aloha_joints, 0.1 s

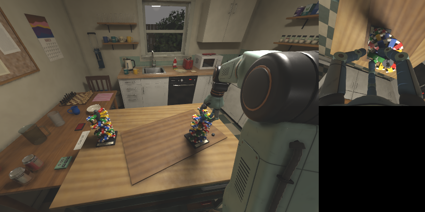R joints 40 9 97 4 70 -23, 353 -280 1172, 0 0 -100, 95 -31 0, 32, tips 0 -24 146, 21 12 146, -21 12 146. Torso joints 303. Base. Head -25 35. Camera 51 173 1573, 75 -35 -57, -42 -91 0
[0.690, 0.153, 1.686, 0.068, 1.218, -0.400, 0.23, 0.000, -0.024, 0.146, 0.021, 0.012, 0.146, -0.021, 0.012, 0.146, 0.303, 0.000, 0.000, 0.000, -0.436, 0.603]

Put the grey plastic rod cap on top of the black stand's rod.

[0.698, 0.141, 1.656, 0.067, 1.262, -0.405, 0.25, 0.000, -0.026, 0.146, 0.022, 0.013, 0.146, -0.022, 0.012, 0.146, 0.303, 0.000, 0.000, 0.000, -0.433, 0.603]
